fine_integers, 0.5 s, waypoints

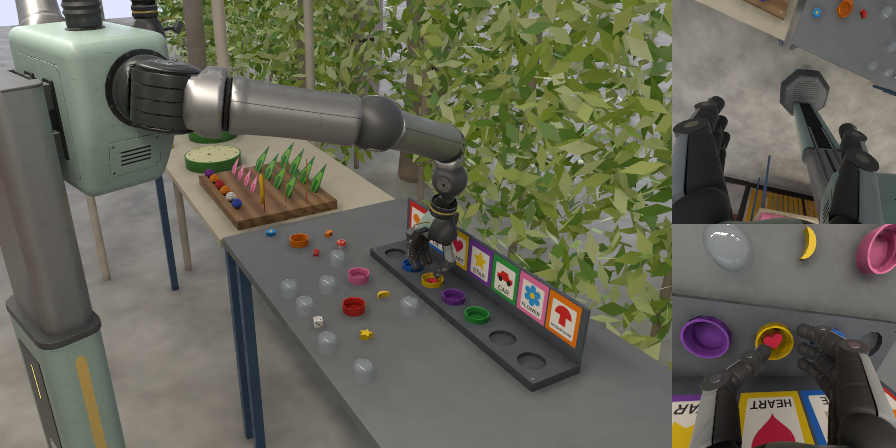R 623 -351 62, -1 17 -99, 5 98 17, 30, tips 0 -25 145, 23 23 147, 0 23 147, -23 23 147. L 299 261 460, -1 -1 -100, 1 -100 1, 126, tips 0 76 145, 23 -74 147, 0 -74 147, -23 -74 147. Base. Camera -397 -1148 780, 61 67 -43, 73 -68 -2
62335,-35098,6224,-803,-31198,-2657,3000,0,-2453,14478,2303,2300,14675,0,2317,14681,-2303,2282,14705,29942,26145,45993,31323,141,-106,12610,0,7573,14487,2303,-7402,14656,0,-7403,14656,-2303,-7403,14656,0,0,0

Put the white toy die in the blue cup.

61383,-34868,7130,-265,-31165,-2633,3294,0,-2653,14478,2303,2311,14670,0,2328,14675,-2303,2482,14705,29967,26161,45984,31324,142,-106,12610,0,7573,14487,2303,-7403,14656,0,-7403,14656,-2303,-7403,14656,-5,17,0
